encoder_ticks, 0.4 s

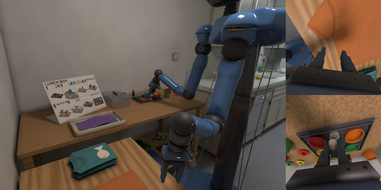R joints 34 5 117 -10 -98 19, 425 -496 78, 23 -36 -91, 84 55 -1, 25. L joints 46 15 102 5 -111 -128, 404 529 49, 12 1 -99, 99 10 12, 47. Torso joints 690. Base. Camera 516 1019 516, -1 -96 -29, -100 0 2
2440,2101,3379,1938,930,2261,25,2575,2216,3205,2104,786,586,47,690,0,0,2048

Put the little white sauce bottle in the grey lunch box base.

2427,2103,3365,1936,942,2274,21,2575,2216,3204,2104,787,586,47,690,0,0,2048
